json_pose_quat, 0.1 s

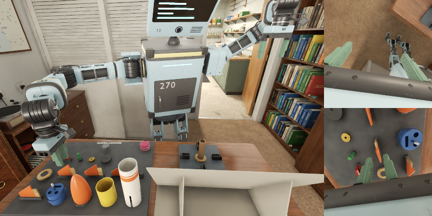R 423 -553 106, 0 1 -100, 97 -25 -1, 24. L 316 392 420, 0 0 -100, 0 -100 0, 110. Base. Camera 910 -275 521, -87 20 -45, 23 97 -2
{"right": {"position": [0.423, -0.553, 0.106], "rotation": [0.004, -0.790, -0.613, -0.001], "gripper": 0.024}, "left": {"position": [0.316, 0.392, 0.420], "rotation": [0.000, 1.000, 0.000, 0.000], "gripper": 0.110}, "base": [0.000, 0.000, 0.000]}

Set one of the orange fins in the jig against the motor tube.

{"right": {"position": [0.423, -0.553, 0.103], "rotation": [0.003, -0.790, -0.613, -0.001]}, "left": {"position": [0.316, 0.392, 0.421]}}
